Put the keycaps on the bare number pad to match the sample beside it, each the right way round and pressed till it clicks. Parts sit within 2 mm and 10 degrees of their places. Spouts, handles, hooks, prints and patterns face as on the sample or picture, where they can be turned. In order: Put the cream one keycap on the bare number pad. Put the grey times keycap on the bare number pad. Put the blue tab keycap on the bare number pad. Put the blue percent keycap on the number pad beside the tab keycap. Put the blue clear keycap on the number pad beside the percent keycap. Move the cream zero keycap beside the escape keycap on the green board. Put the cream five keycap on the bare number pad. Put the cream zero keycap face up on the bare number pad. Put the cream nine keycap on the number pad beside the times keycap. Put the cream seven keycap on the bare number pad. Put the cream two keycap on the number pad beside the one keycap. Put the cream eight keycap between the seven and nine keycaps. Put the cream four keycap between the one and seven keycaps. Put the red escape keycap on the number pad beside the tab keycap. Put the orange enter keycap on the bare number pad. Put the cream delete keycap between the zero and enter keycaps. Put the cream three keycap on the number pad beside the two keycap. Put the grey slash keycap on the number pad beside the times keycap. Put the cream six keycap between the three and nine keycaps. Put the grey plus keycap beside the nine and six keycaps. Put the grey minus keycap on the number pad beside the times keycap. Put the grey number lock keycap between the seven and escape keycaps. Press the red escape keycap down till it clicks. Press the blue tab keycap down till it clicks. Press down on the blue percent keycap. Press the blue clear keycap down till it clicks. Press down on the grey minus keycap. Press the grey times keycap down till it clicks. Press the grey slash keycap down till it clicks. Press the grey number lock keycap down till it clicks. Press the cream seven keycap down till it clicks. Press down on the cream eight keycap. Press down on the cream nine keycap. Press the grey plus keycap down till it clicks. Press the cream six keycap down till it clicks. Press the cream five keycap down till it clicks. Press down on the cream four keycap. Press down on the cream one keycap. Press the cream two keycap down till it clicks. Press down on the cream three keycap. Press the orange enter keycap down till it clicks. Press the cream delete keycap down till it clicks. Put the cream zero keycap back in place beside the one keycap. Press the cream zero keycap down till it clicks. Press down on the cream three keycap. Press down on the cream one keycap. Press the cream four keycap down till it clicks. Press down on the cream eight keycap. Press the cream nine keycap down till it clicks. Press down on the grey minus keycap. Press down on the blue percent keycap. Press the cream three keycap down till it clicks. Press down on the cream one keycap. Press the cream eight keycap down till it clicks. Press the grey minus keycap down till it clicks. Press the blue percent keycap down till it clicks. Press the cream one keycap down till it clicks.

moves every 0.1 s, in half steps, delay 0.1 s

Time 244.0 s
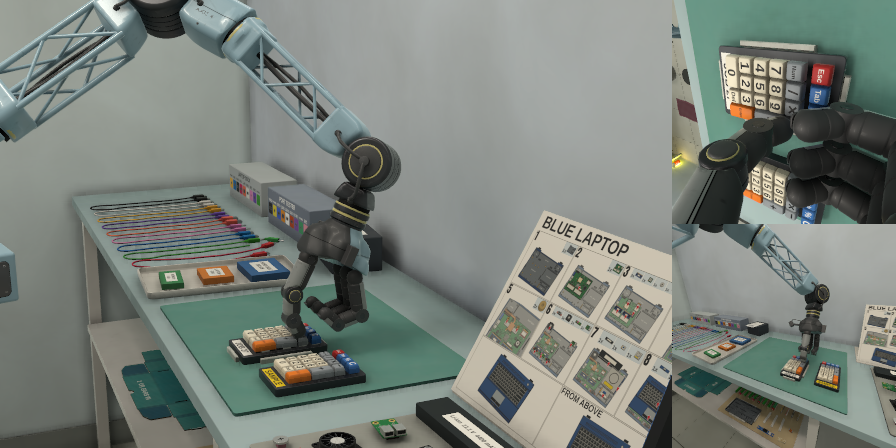C514 R487628603460590484584543533000t500497676i530514632m500514632r470514633e429500656

R498518500t500506499
R500512500t500506499
R502496502t500506499
R501486508t500507498
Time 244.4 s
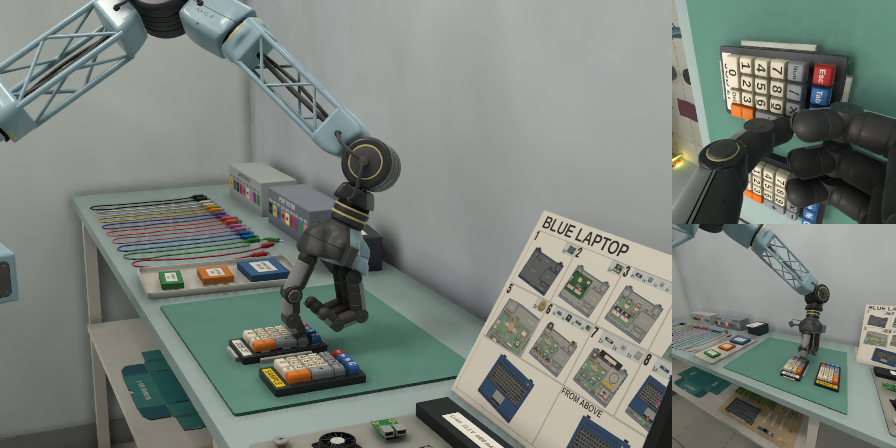C514 R487627603460590484584543533000t500498677i530514632m500514632r470514633e428499655

R495486523
R489498531
R492518521t500500499
R498528504t500497501
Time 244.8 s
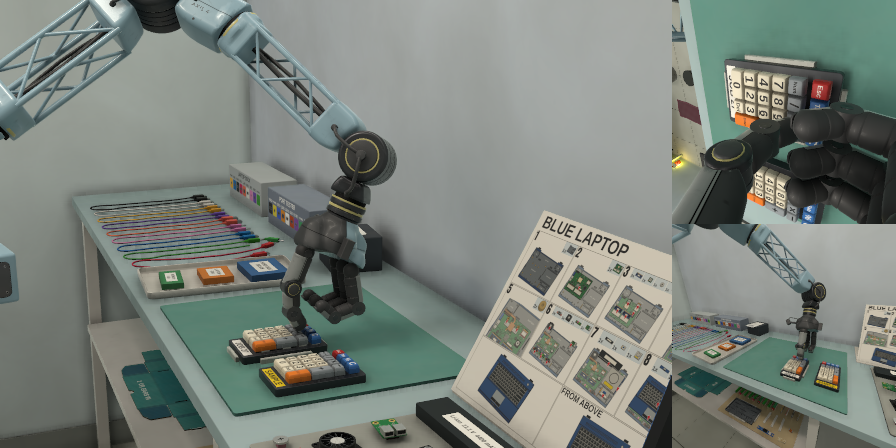C514 R485626608460590484584543533000t500503674i530514632m500514632r470514633e426498657

R500526500e509514507
Rt500497502
R498522498
hold
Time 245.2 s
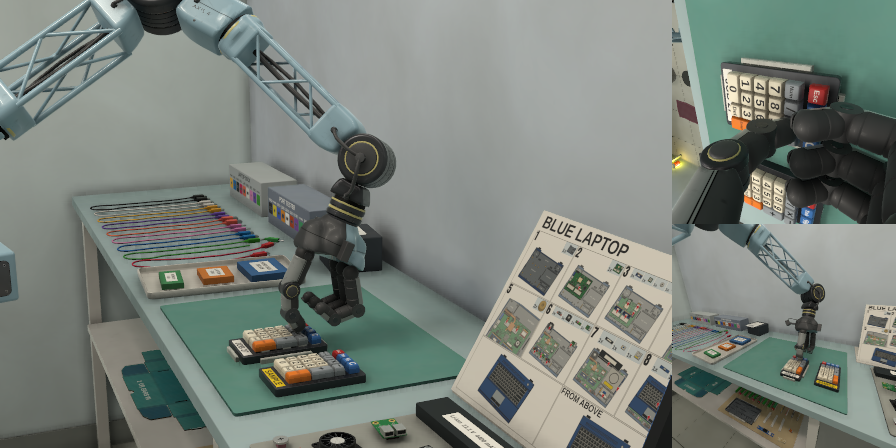C514 R486627608461591485584542533000t500501674i530514632m500514632r470514633e427499658

R496524496t500499503
R496516498t500498503
R498500498t500498504
R500490500
R500490498t500497504
Rt500499500
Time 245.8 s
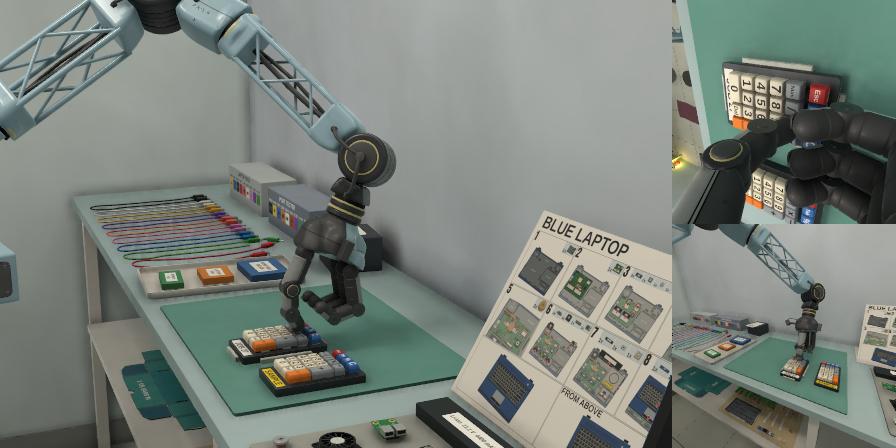C514 R485626608460591485584542533000t500499677i530514632m500514632r470514633e426498658

Rt500501499
Rt500501498
R497500506
R492500521
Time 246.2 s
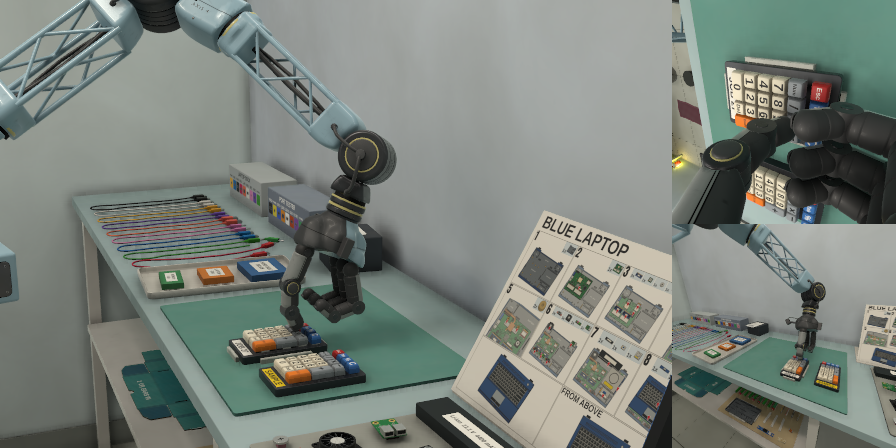C514 R485626608460591485584542533000t500500676i530514632m500514632r470514633e426497658

R489504529
R492520519
R496530504
R498524498
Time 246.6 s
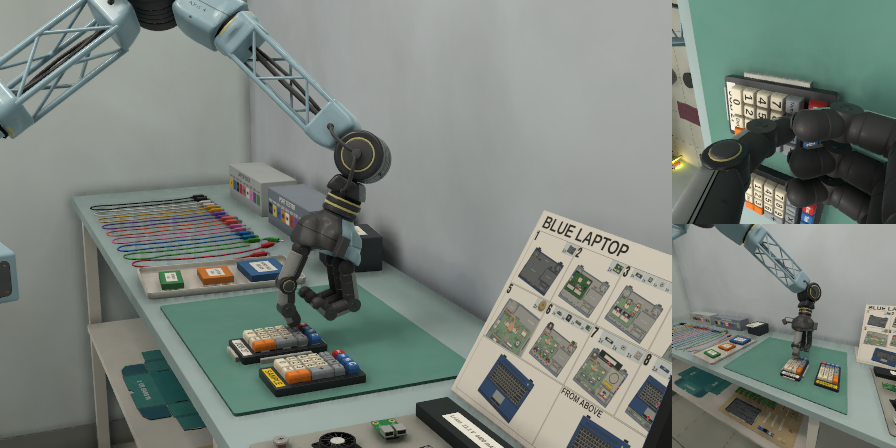C514 R484627612460590484584543533000t500499676i530514632m500514632r470514633e425497660

Rt500502500
hold
R498522498t500503500
hold
R498516498
R498500500t500504501
